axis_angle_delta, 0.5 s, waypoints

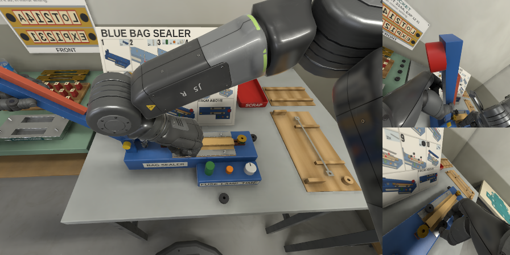R 394 -4 86, 0 1 -100, 28 -96 -1, 8, tips 16 31 124, 15 63 125, 6 45 63, -10 41 56, -22 42 51. L 432 269 244, -3 -99 -17, -100 3 0, 16, tips 15 -25 124, 15 -66 126, 6 -45 62, -10 -43 55, -22 -41 51. Base. Head -4 40. Camera 167 -3 446, 63 -6 -77, -7 -100 1

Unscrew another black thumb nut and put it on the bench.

right position: -0.1 0.0 0.0; rotation: 0.00 0.00 1.00 70.2; gripper: 0.0; thumb: -0.1 0.7 -0.2; index: 0.2 -1.1 -0.3; middle: 0.0 0.0 0.0; ring: 0.0 0.2 -0.1; little: 0.1 -0.1 0.0
left position: 0.0 0.0 -0.1; rotation: 0.06 0.99 -0.11 0.1; gripper: 0.1; thumb: 0.2 -1.5 -0.3; index: 0.2 1.6 -0.4; middle: 0.0 0.0 0.0; ring: 0.0 0.0 0.0; little: 0.0 0.0 0.0
base: 0.0 0.0 0.0
